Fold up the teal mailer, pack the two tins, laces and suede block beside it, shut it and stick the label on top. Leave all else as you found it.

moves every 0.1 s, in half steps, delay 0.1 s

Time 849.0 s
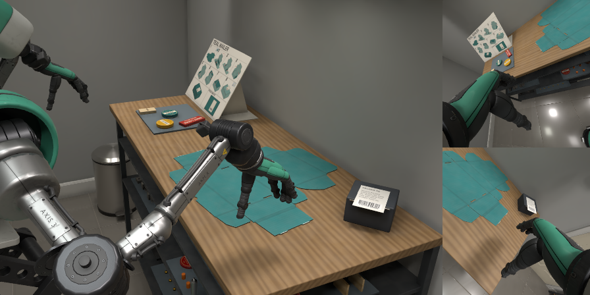C525 R520624454499600500576500565096t515488623i521606624m504606625r487607622l472604602e452607377 L381611579501600500424501435096t515512623i521394624m504394625r487393622l472396602e307627559

hold
B502502495
B507505484
B515510467
B522515452
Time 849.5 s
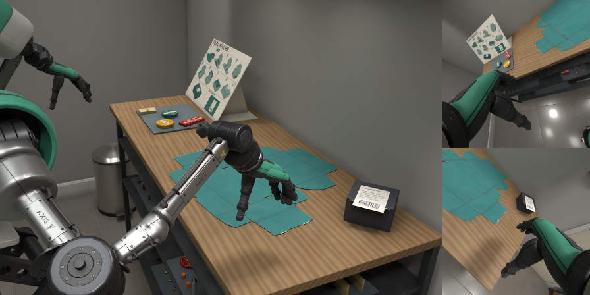C525 R520624449500600500579500562096t515488623i521606624m504606625r487607622l472604602e449607376 L387611580501600500421501439096t515512623i521394624m504394625r487393622l472396602e312627565

B528520439
B532522431
B534522427
B534522428
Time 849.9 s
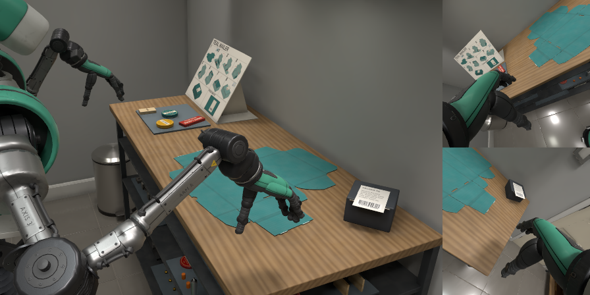C525 R520624436500600500588500548096t515488623i521606624m504606625r487607622l472604602e440607375 L410611587501600500412501452096t515512623i521394624m504394625r487393622l472396602e330627580

B531520433
B527518441
B521514453
B514510469
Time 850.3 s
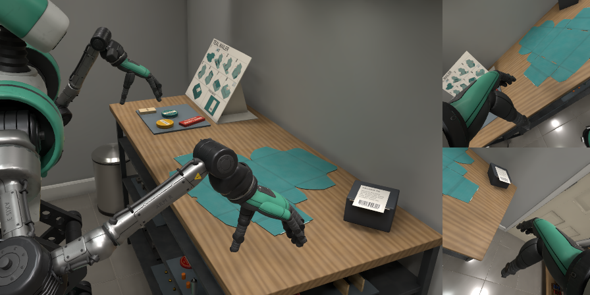C525 R519624420499600500595501531096t515488623i521606624m504606625r487607622l472604602e428607375 L438612589501600499405500470096t515512623i521394624m504394625r487393622l472396602e359627598

B506504486
hold
hold
hold
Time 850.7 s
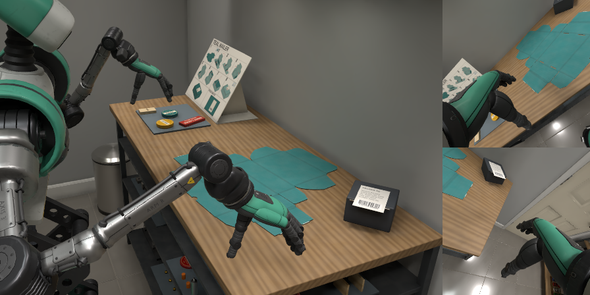C525 R518624416499600500596500527096t515488623i521606624m504606625r487607622l472604602e424607375 L444611588501600500404500473096t515512623i521394624m504394625r487393622l472396602e369627602

hold
hold
hold
hold
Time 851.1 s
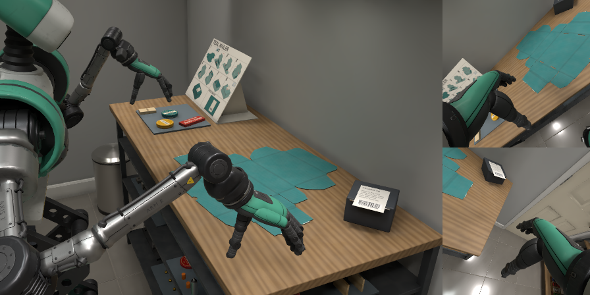C525 R518624416499600500596501527096t515488623i521606624m504606625r487607622l472604602e424607375 L444611588501600500404501473096t515512623i521394624m504394625r487393622l472396602e368627602

hold
R500512500e503520505 L500512500e498506504
R501532502e507546510 L503530501e494518509
R501548502499500503500e510570515 L507552503498500504500e493532514
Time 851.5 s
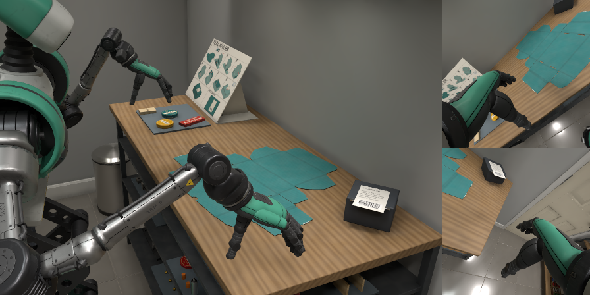C525 R517626416499600500596500527096t515488623i521606624m504606625r487607622l472604602e424608376 L444613588501600500404501473096t515512623i521394624m504394625r487393622l472396602e368627602

R503550501e512574514 L511564505497500507500e498542511
R502542499e511572512 L511568505498500508500e504548507
R499528498e509562510 L506554501499500506500e509544506
R497506499501500497500e508540509 L503528501e507526503
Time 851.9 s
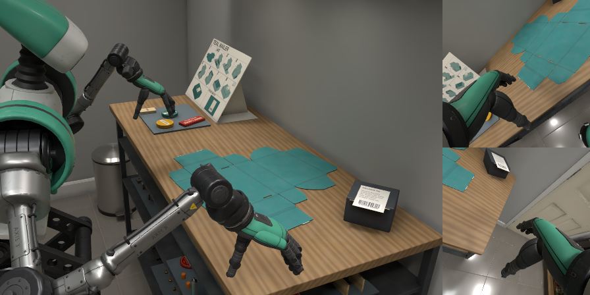C525 R518636416498600500596501527096t515488623i521606624m504606625r487607622l472604602e426623379 L445627589496600498404496473096t515512623i521394624m504394625r487393622l472396602e367635604

L500506500
hold
R497502499
hold
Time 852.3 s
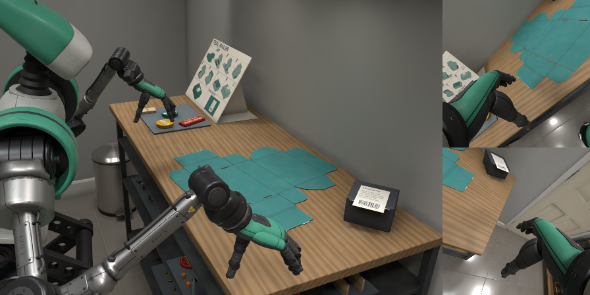C525 R518636416500600500596500527096t515488623i521606624m504606625r487607622l472604602e427628380 L445628589496600498404496473096t515512623i521394624m504394625r487393622l472396602e368639604

hold
Rt515509502i501506498m500502500
Rt545536498i502518491m500514497r499507498l499501499
Rt559566481i504527484m500523494r498516493l497504498
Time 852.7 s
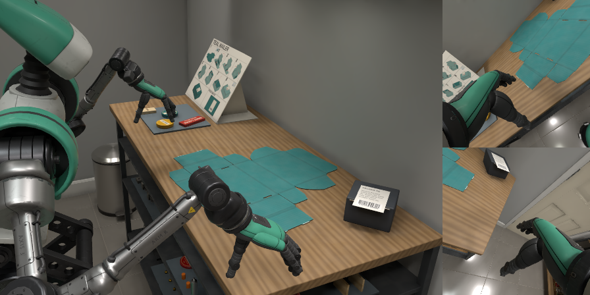C525 R518636416500600500596500527096t523492625i522608623m504608625r487607622l472604602e427628380 L446628589496600498404495473096t515512623i521394624m504394625r487393622l472396602e368639604

Rt542586461i505530477m500535485r496531482l492511492
Rt503582453i503520483m501529483r496525485l489519483
Rt480555467i502511489m501519487r497520484l492513488
Rm500511490l496507493
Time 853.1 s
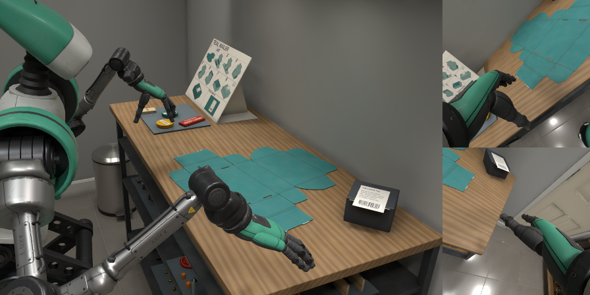C525 R518636416500600500596500527034t568595579i526639603m505647608r483639604l462619591e427628380 L445628589496600498404495473096t515512623i521394624m504394625r487393622l472396602e368639604

Rt489508496r499506494l498503496
Rt494503500i500503496
Ri500503496r500501499l499502497 Lt514491502i501494498m500497500
Lt545464498i502482491m500486497r499494498l499499499
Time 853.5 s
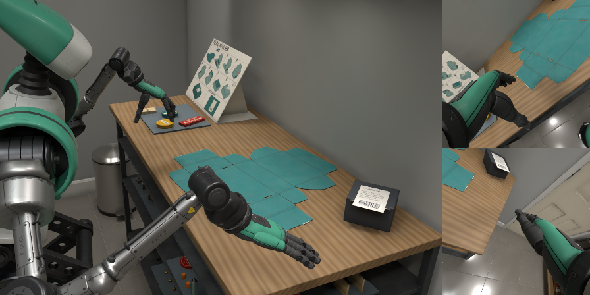C525 R518636416500600500596500527029t557603575i526640601m504653602r482645597l461622587e427628380 L445628589496600498404495473096t515512623i521394624m504394625r487393622l472396602e368639604

Rt500501499 Lt559434481i504473484m500477494r498484493l497496498
Rt501500499r500499500 Lt542414461i505470477m500465485r496469483l493489492
Rt499500499 Lt503418453i503480483m500469482r497475485l489481483
Rt498501500r500499500 Lt481445467m500482487r497480484l492487488
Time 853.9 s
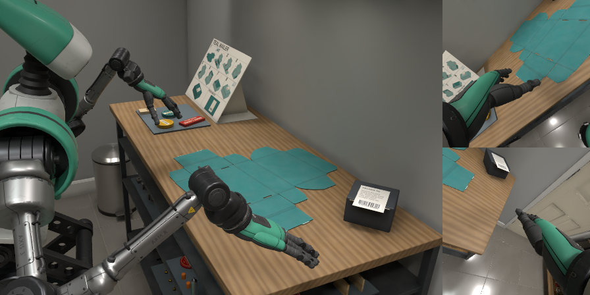C525 R518636416500600500596500527028t556604574i526640601m504653602r483642602l460623585e427628380 L445628589496600498404495473058t580437599i526365607m504362616r485369611l467389598e368639604

Rt499500500r500504495 Lt479473484i501495494m500490490r498490490l495493493
Rt501500500 Lt490492496l498497496
R501498504 L502500499t494497500i501496496
R507496546498494504500 L521502495497494507500t497499500l499498497e510466525
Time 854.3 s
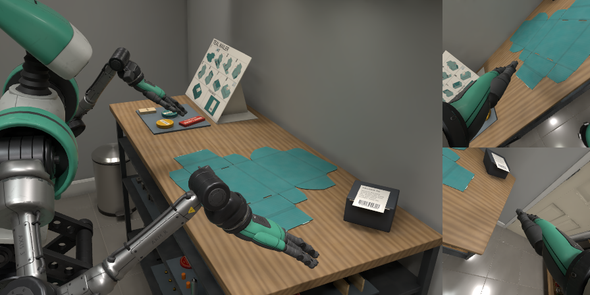C525 R518636416500600500596500527028t555604574i526640601m504653602r483641602l460623585e427628380 L445628589496600498404495473028t558397574i526361602m504347603r482355598l461379588e368639604

R515494594495490511500e558450500 L545506491495486513500e522430550
R519494615495488513500t501500500e579454514 L555508492493482514500t499500500i500497496e531414554
R518498613496488512500e585486540 L553510493493482514500t499499500i500496495e538424542
R517496614496488512500e591514567 L550508493493482514500i500498497e550442527
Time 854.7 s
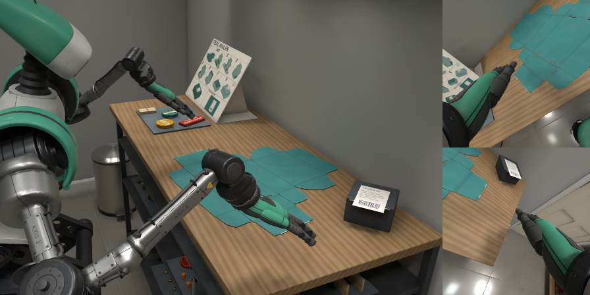C525 R520636434492600496594509534028t557604574i526640601m504653602r483642602l460623585e437621381 L454630587487599494407486465029t555396575i527358599m504347602r482355598l460378586e372627612

R517492621496488512500t499500500 L552508491493480514500i500497496e563466511
R518492627493486512500 L557510491491480516500t501500500e574486499
R518494627493486512500 L557510491491480516500t501500500i500498498e575494490
R517496626495486513500 L552514491495482513500i500498498e564494488
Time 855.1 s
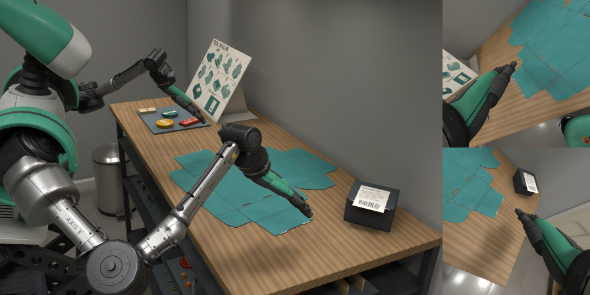C525 R524635462482598490588520542029t557603574i526640601m504653602r483642602l460623585e460623403 L466632585475596485417471453029t557396574i526357598m504347602r482355598l460378585e389619614

R517494626495486513500t498501500 L547520495495486511500t499500500i500498497e547492490
R516496624493486512500t500500501 L537530501497490507500t501500500i500498497e525490498
R516498624495488511500t501500500 L528540510t499500500e505490504
R520512612497490509500t501500500 L523544513i501498498e495496503
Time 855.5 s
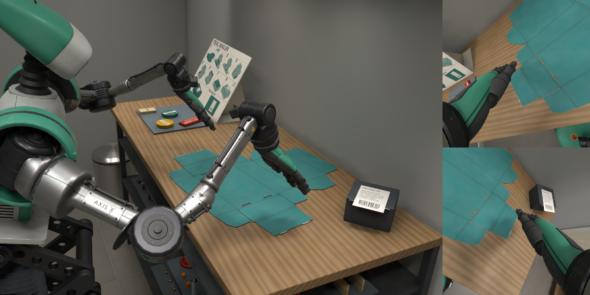C525 R526634484475596484582530549028t556604575i526640601m504653602r483642602l460623585e470621420 L473637584471594481422465448029t556396574i526357598m504347602r482355598l460378585e396617613

R527532593497492507500 L522546514499500498500t499500500e494504499
R534564569499494506500t501500500 L521550513i501498497
R541590547 L519550514i500499499
R534580525 L514538510i500501501
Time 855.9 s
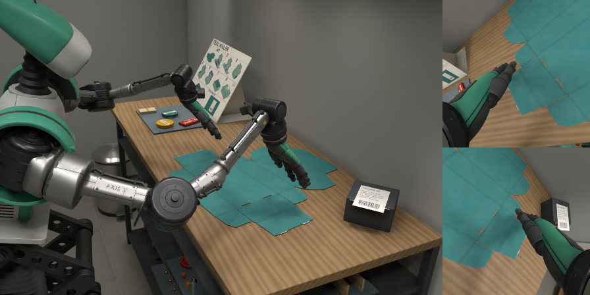C525 R532643502470593480577536552028t557603574i526640601m504653602r483642602l460623585e474616440 L478647587471594481422465448030t555396574i527355595m504347602r482355598l460378585e396618613

R517542508t499500500
R504510499 L500502500i500501501
Rt498501500 Li500501500
hold
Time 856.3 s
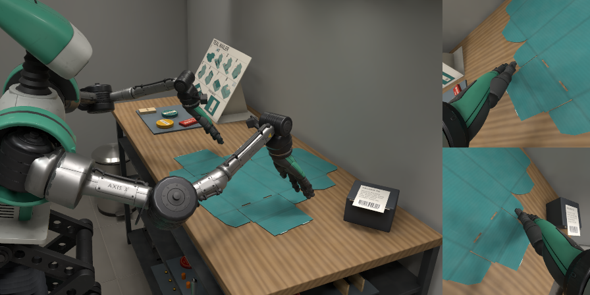C525 R535651505471594481578535552029t558603574i526640601m504653602r483642602l460623585e474618444 L479651588471594481422465448030t555396574i527356596m504347602r482355598l460378585e395619612

Rt498501500
R501506497 L500506500
R498526497t501500500 L498526497
R495546496t500500501 L495546496
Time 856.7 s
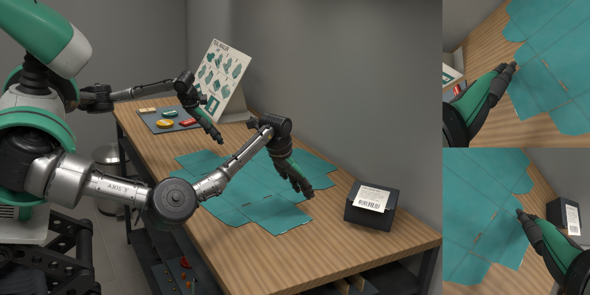C525 R536652505471594481578535552028t555604574i526640601m504653602r483642602l460623585e473619443 L479652588471594481422466448029t555396574i527357596m504347602r482355598l460378585e395619612

R495548496 L496548498
R493536497t499500500 L495536496
R475518495 L484518491
R457506493500502500500 L468508485501502502500m501501501
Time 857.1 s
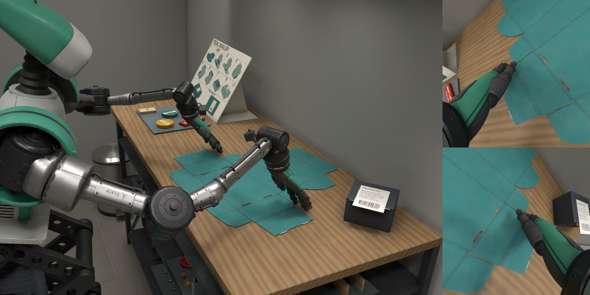C525 R534660504471594481578534552029t555604575i526641601m504654601r483642601l460623585e472623442 L478660587472594481422466448030t555396574i527357596m503345600r482355598l460378585e393622612

R439504485498504501500 L457504479499504503500m501502503
R431504476498504501500m501498502r499503496 L448502477498506504500
R422502470499506503500r499503495 L443502476497506502500
R420502467499506503500m501497503r499503495 L440502475497506502500m500505506
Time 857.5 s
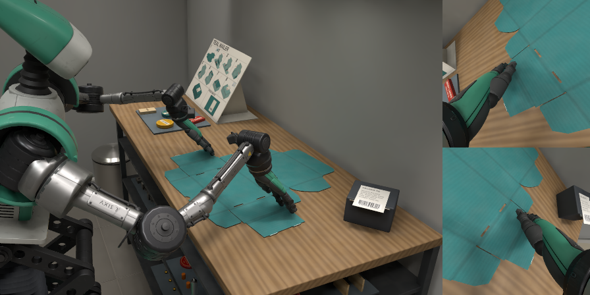C525 R522660501472594482580533550029t555604574i526641601m504655600r483642601l460623585e468629433 L470660584472594483420467450032t555396574i527357596m504343597r482355597l460378585e387620614

R417502467498506504500m501497504r500504494 L437502475498506504500m500505507r500499499
R420502467498506504500m501497504r500500499e473518446 L437502475498506504500m500506507
R420502467498506504500r500503496 L438502476498508504500m500507509r500501500
R421502469498506504500 L441502477498508504500m501508509
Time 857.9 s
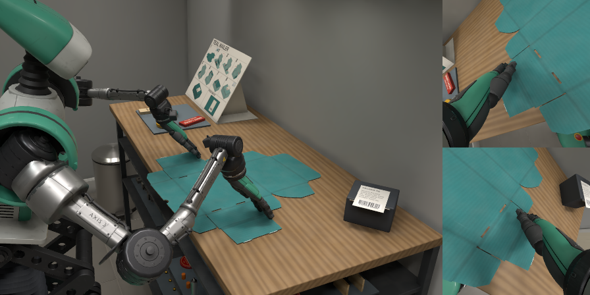C525 R506660494471594484582533547029t555604574i526641601m504655601r482642601l460623585e462635422 L457660579472595483418467453031t555396574i527357596m504343598r482354596l460378585e377615617

R428502472498506504500m501496504r500503496 L445502479498506504500
R438502476r500503496 L452504482498504504500m501508508
R452502482498504504500m501496504 L461504485m500507507
R465502487 L472504487497502507500
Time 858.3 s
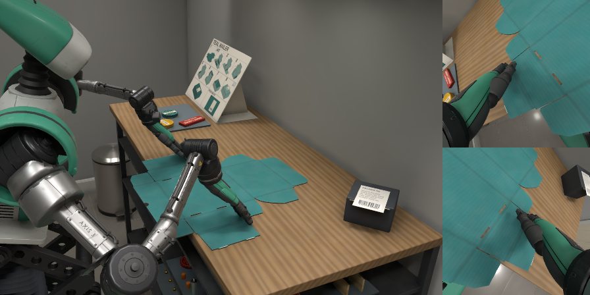C525 R492660489471594484584533544028t555604574i526641601m505653601r483642601l460623585e456637413 L447660575472595485416468456030t555396574i527357596m505346601r482356597l460378585e369606619

R478502493m500497504 L483504492497502507500
Rm500497504
hold
Rm500496505 Lm500507507
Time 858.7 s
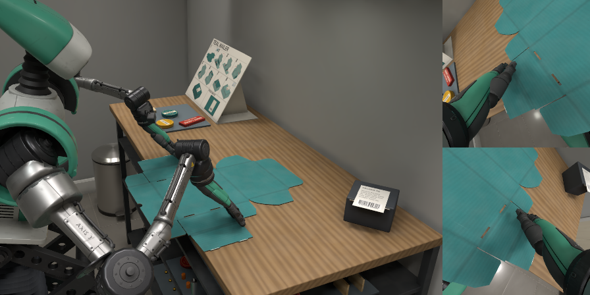C525 R488660487471594485584533543029t555604574i526641601m505654601r483642601l460623585e454638410 L445660574471595485416467457030t555396574i527357596m504346601r482355597l460378585e367603619

R500498500 L497498499498500504500
R501476502499500503500m500496504e516484502 L498478501m500507508
R503452501m500496504e531462499 L500452500
R500428500m499500500e540442495 L500430500m500501502
R497426499m500503497e537440494 L498426497m500496496
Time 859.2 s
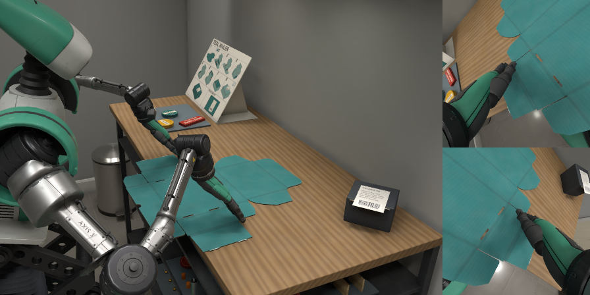C525 R488656488470594484584534543027t555604574i526641600m505650606r483642601l460623585e457635410 L445656574470594485416466457027t555396574i527357596m504352608r482355597l460378585e367602619

R496452498m500503497e521460495 L496452498m500495494
R499482498 L497482499m500496495
hold
hold
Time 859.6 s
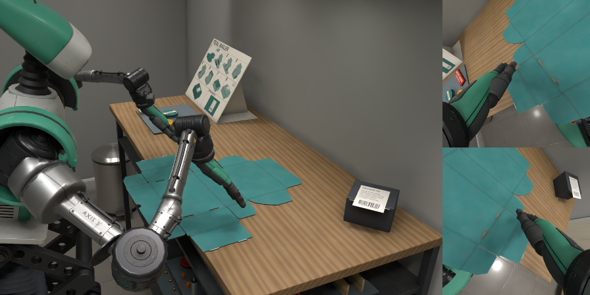C525 R488646487470594484584534543028t555604574i526641600m504653603r483642601l460623585e462626409 L444645574470594485416466457029t555396574i527357596m504348603r482355597l460378585e368601619

B499500498
B494500488
B487500473
B483500463
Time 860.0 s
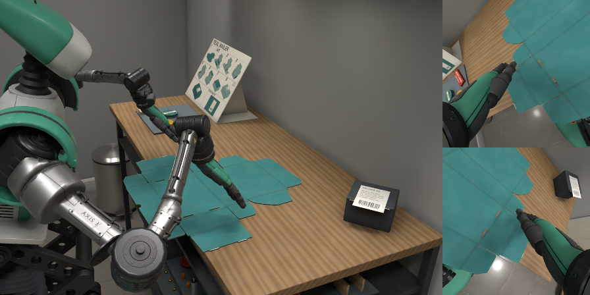C525 R488646486469594484584535542029t555604574i526641600m505653602r483642601l460623585e461626408 L445646573469594485416465458029t555396574i527357596m504347602r482355597l460378585e369601619

B484500467
B491500482
hold
hold
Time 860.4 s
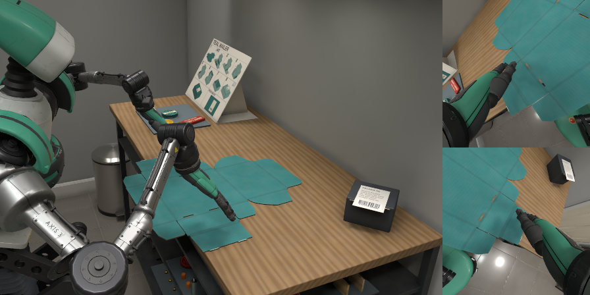C525 R480645474468594488588534534029t555604574i526641600m505653602r483642601l460623585e448626399 L445645564468594488412466466029t555396574i527357596m504347602r482355597l460378585e374601617

hold
hold
hold
hold
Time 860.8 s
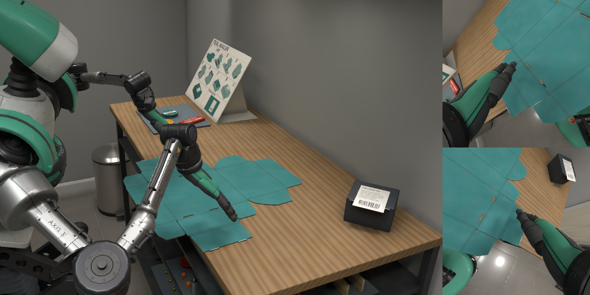C525 R481646475468594487587534534029t555604574i526641600m505653602r483642601l460623585e448626400 L446645565468594488413466466029t555396574i527357596m504347602r482355597l460378585e374601618

hold
hold
hold
Ri501503496
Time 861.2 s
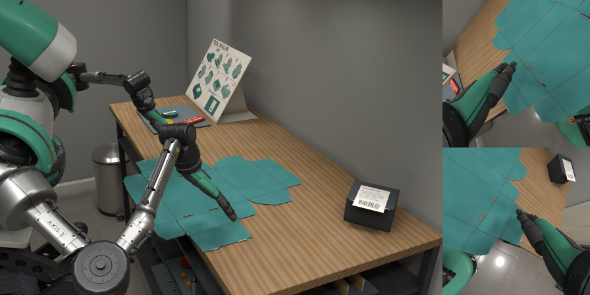C525 R481646475468594487587534534029t555604574i526641600m505653602r483642601l460623585e448626400 L446646565468594488413466465029t555396574i527357596m504347602r482355597l460378585e374601618

hold
Le503516498
Le504536495
Le506552491
Le507560486
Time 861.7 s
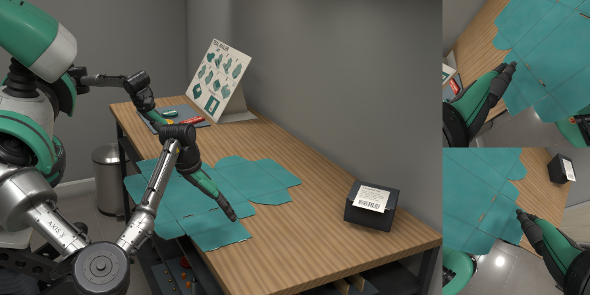C525 R481646475468594487587535534029t555604574i527641600m505653602r483643601l460623585e448627400 L446646565468594488413466465029t555396574i527357596m504347602r482355597l460378585e374605617

Le509570482
Le512576475
L499502498e515582468
Le513562472
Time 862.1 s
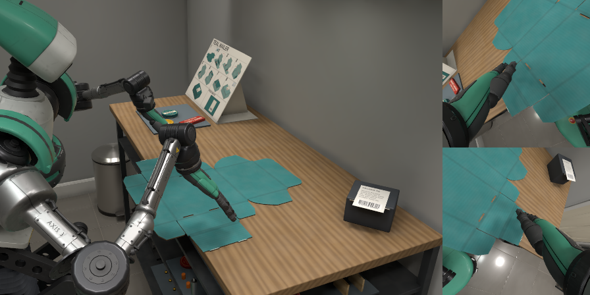C525 R481646475468594487587534534029t555604574i527641600m505653602r483643601l460623585e448626400 L446645565468594487413466465029t555396574i527357596m504347602r482355597l460378585e377623612

hold
L498500501
hold
hold
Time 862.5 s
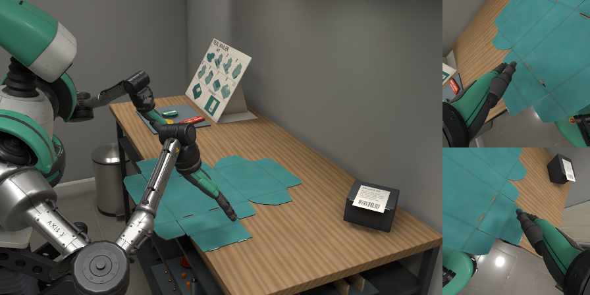C525 R481646475468594487587534534029t555604574i527641600m505653602r483643601l460623585e448626400 L446646565468594488413466465029t555396574i527357596m504347602r482355597l460378585e377626610

R498480501502494499500e507482496 L504480507499504498500e503482508
R495464503505488497500e509468489 L508466516499510496500e493458519
R487472506509474492500e496476476 L516476535498520487500e460448522
R476498507511458488500 L520502551497532481500e432482507
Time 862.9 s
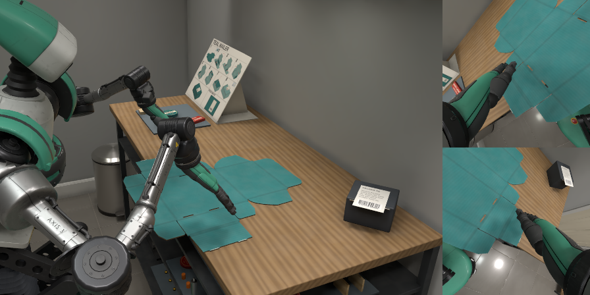C525 R481641475470595487586532540029t555604574i527641600m505653602r483643601l460623585e449623398 L447642567470595489410468470029t555396574i527357596m504347602r482355597l460378585e377622612

R466520506516446484500 L524526568494544473500e418544475
R462532504519440482500e443516447 L524542583495552467500
R459536504519436482500e437514446 L523550591497554466500
R459538504519436482500 L523550591498554465500
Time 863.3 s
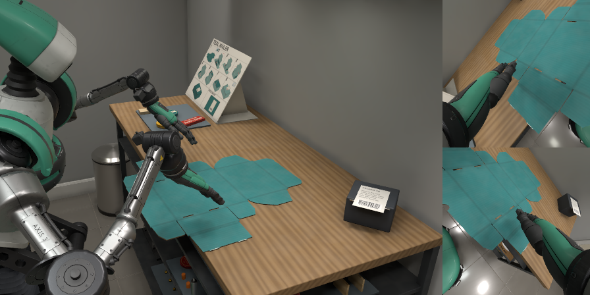C525 R474646476486599490566517574029t555604574i527641600m505653602r483643600l460623585e441624390 L453648582486599492401486501029t555396574i527357596m504347602r482355597l460377585e362628608

R460538508518436480500 L524548590497554463500
R461542514520438479500 L526550589495556465500
R462546523523440477500 L529550586495556465500
R462548530525442476500 L534552583495554467500
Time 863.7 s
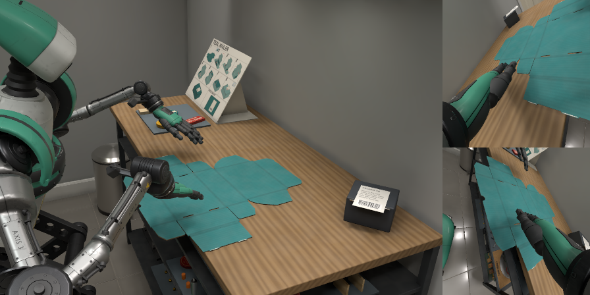C525 R466654479503600502527497596029t555604574i527641600m505653602r483643600l460623585e430624380 L459658600508599489409511539029t555396574i527357596m504347602r482355597l460377585e356637600

R463550535524442474500 L545556566492552470500
R467554537524444474500 L555560550489552473500
R474556530520456479500 L559558530488546479500
R482556520515470487500 L560552517487540485500
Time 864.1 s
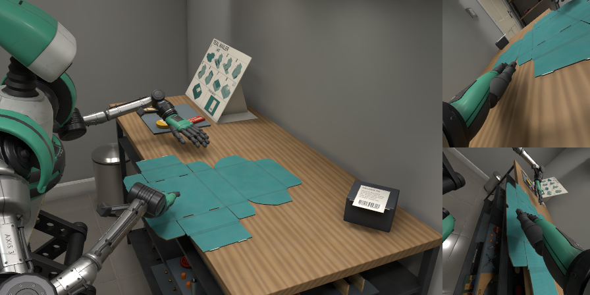C525 R459666488516596525483478596029t555604574i527641600m505653602r483643600l460623585e422628378 L471671613522594474437534570029t555396574i527357596m504347602r482355597l460377585e377638602

R486554512510478491500 L554544509487534487500
R488544508506486494500 L536526503492522491500
R492532503 L514510500
R494524499i500502498
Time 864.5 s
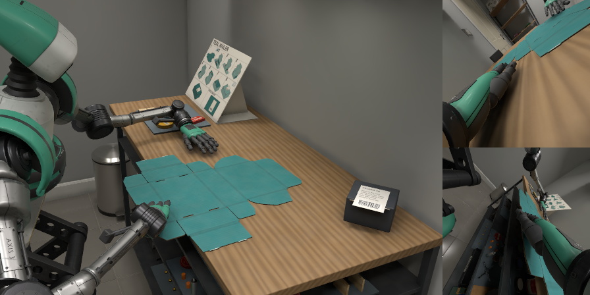C525 R457674490517593532472474592029t555604574i526642599m505653602r483643600l460623585e420631379 L479677613522591464452542577029t555396574i527357596m504347602r482355597l460377585e394636601

R496524498
R499524498i501502498
R499524498i501501498m500501498 L502500496
R497516499i501502496 L520500462
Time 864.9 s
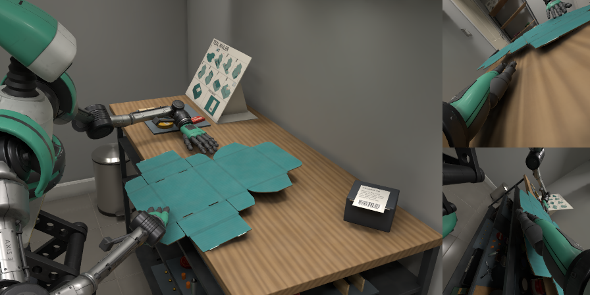C525 R456679490517593532472474592030t555604574i527644597m504654601r482644599l460623585e419632379 L479677613522591464452542577029t555396574i527357596m504347602r482355597l460377585e395636601

R497508499i500502497m500499501 L541500422
Ri500502498 L553500397
Rr501501497 L557500392
Ri500502497r501501497 L554502391
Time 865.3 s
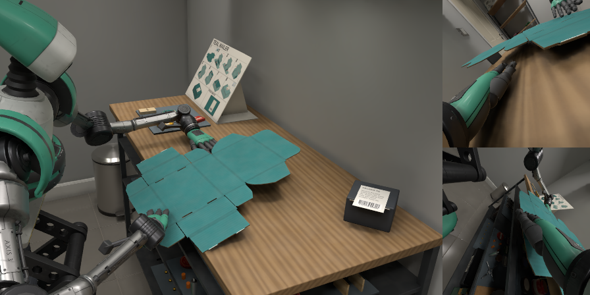C525 R456681490517593532472474592030t555604574i527644597m504654601r482644598l460623585e419633379 L489677594522591465452541577029t555396574i527357596m504347602r482355597l460377585e395642595

R500498500r501501497 L552500398
R494472506499508506500i500499500r501501497 L535498430
R490442514498518511500i500499501r501501496
R490434531498528516500r500500498
